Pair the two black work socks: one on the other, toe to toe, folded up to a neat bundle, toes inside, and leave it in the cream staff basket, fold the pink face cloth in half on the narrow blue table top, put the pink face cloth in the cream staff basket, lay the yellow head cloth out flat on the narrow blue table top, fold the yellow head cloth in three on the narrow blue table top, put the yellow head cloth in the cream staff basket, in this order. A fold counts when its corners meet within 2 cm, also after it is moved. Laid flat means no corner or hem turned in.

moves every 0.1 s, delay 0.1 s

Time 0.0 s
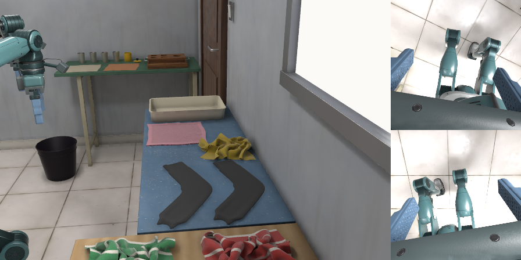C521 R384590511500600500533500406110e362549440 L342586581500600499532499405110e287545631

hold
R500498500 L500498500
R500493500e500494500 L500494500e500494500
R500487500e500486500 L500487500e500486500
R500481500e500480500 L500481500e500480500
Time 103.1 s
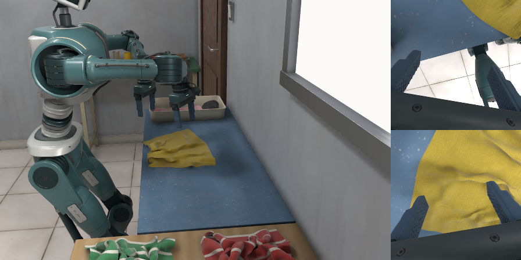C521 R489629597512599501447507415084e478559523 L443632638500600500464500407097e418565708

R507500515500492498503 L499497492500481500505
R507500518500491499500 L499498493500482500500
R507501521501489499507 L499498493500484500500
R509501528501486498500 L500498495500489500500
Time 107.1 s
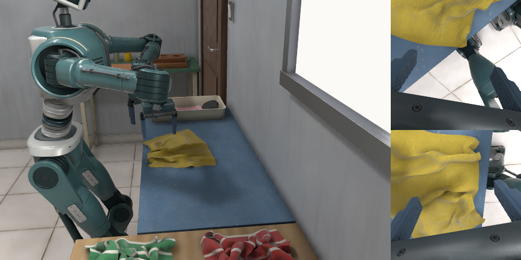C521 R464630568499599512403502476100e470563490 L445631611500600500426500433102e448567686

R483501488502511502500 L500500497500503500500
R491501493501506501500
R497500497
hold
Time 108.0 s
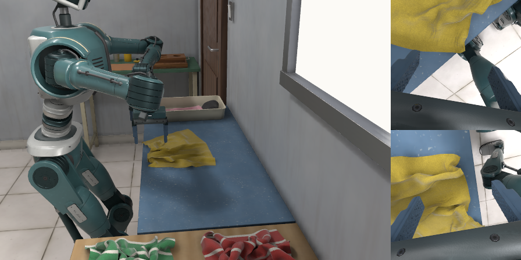C521 R458636562498599512401500489089e466567483 L446636609500600500423500436090e449570683

R500523492497500499460 L504524495500501500460e503510492
R499526492497500500464 L504526496500501500462
R500527494498500500500 L504527497
R500526496498500500500e500511503 L502527498
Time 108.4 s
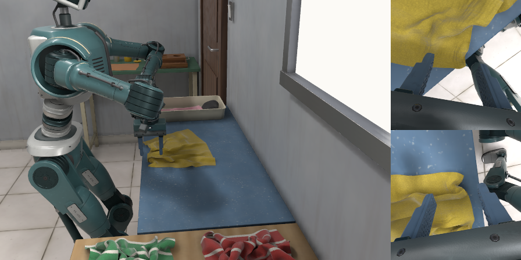C521 R458646559499600507401500489053e465571483 L447646607500600500422500438054e450575680

R500523498e501509504 L501524498
R500519499 L501519500
R502511500 L502511501
R505506500500500500490 L504508503500500500490
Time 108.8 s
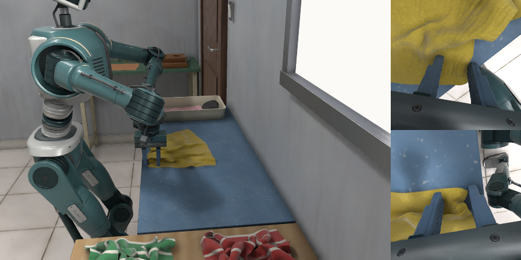C521 R458655557499600505401500489035e465576484 L448655606500600500422500438034e450580679

R508505500 L506508505
R507505500500500501490 L507508506500500500490
R507505500500500501490 L507508507501500499490
R506505500500500501491 L506508506501500500491
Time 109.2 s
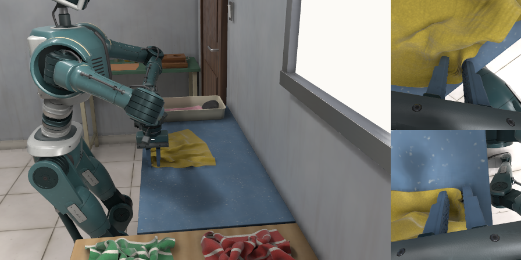C521 R460655558500600505401501489019e466575485 L450656607500600500421499438019e449579680

R504505500500500501493 L504507505500500500493
R502504500500500501495 L503507504500500500495
hold
hold
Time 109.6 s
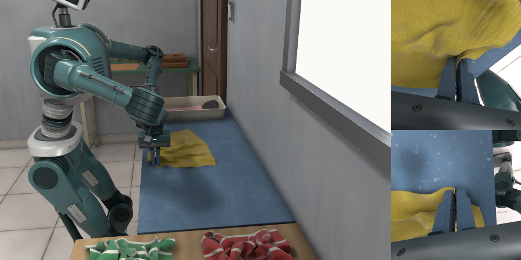C521 R462655558500600505401501489005e466575485 L451656608500600500421500439003e449579680

hold
hold
R504488500498500501490 L504489507500502500500
R507471500497500500500 L508471513500505500500
R512457502497500500500 L514457516500509499500
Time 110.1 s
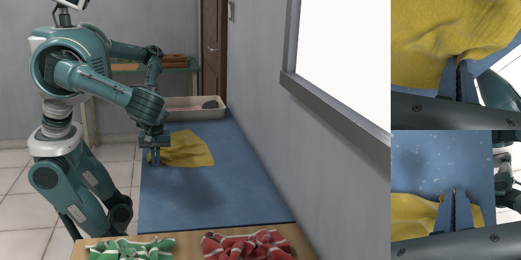C521 R462654558499600504401500489003e466574485 L451654609500600500420500439003e449578681

R515452502497500500500 L518453518500511500500e493464517
R522452503 L523454519500512500500
R525454504498500500500 L527455521500512500500
R525460504499500500500e504476504 L529457521501512500500
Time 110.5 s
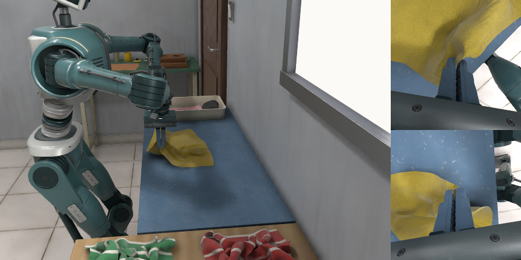C521 R469635559500600501401500489003e468564485 L459636617500600500412500452003e445564689

R523464505e503478505 L530458521501512500500e495486506
R525465504e502488503 L531460520500512500500e491480508
R528463505e503483508 L532461521500512500500
R533463505e504480511 L535462521500511499500
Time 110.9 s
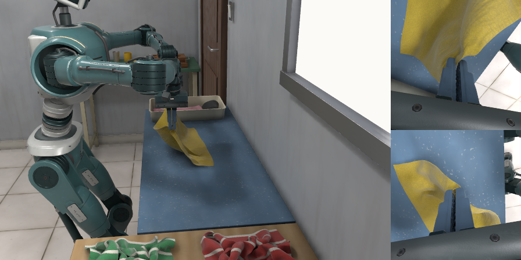C521 R479618561500600500401500489003e469556487 L471618626500600500405500468003e441555694

R538464505e505482514 L537466521500509499500
R543468505e506486516 L541471521501507500500
R547473505 L544474521501505500500
R548477505 L546477520501504500500
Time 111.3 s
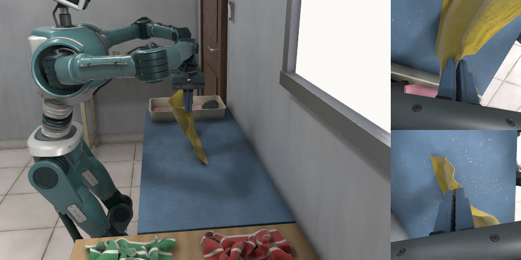C521 R494603563499600500401499489003e471548492 L486603635500600500402500481003e440549694

R548479504 L547478520500504499500
R548480504 L547479520501503499500
R546481504 L545481520501503499500e514491480
R539484504 L538484516
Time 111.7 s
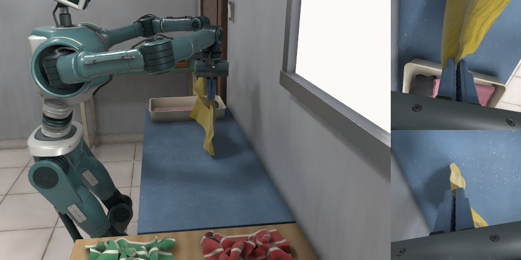C521 R514594565499600500401499489003e474545503 L505594643499600500401499486003e445546688

R530487503 L530487513501502499500
R517493501 L517493507
R506498500
L500500500
